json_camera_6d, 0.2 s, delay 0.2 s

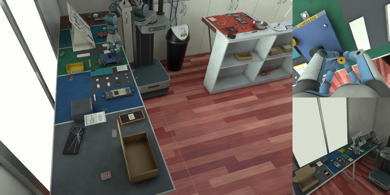R -251 -375 1604, 0 70 71, 80 -43 43, 23, tips 0 -20 158, 21 0 159, 0 21 158, -20 0 158. Base. Camera 933, 0 -70 -71
{"arm": {"position": [-0.251, -0.375, 1.604], "rotation": [-0.607, -0.563, 0.561, 0.795, -0.432, 0.425], "gripper": 0.023, "thumb": [0.000, -0.020, 0.158], "index": [0.021, 0.000, 0.159], "middle": [0.000, 0.021, 0.158], "ring": [-0.020, 0.000, 0.158]}, "base": [0.000, 0.000, 0.000]}

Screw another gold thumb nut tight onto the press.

{"arm": {"position": [-0.250, -0.375, 1.604], "rotation": [0.269, -0.688, 0.674, 0.963, 0.191, -0.189], "gripper": 0.004, "thumb": [0.000, 0.002, 0.145], "index": [-0.012, 0.000, 0.137], "middle": [0.000, -0.010, 0.138], "ring": [0.011, 0.000, 0.138]}, "base": [0.000, 0.000, 0.000]}
